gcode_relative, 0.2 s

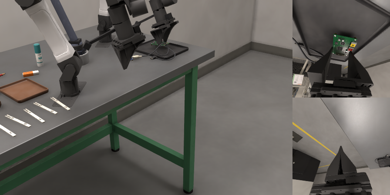R 259 -290 951, 27 5 -96, -51 86 -10, 0. L 355 181 884, 34 -16 -93, 47 88 2, 49. Camera 459 -1337 1375, -11 88 -46, 99 10 -4

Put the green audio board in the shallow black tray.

T2 G91 G1 X-0.3 Y0.1 Z-1.4 A0.0 B0.0 C0.0 S38.7
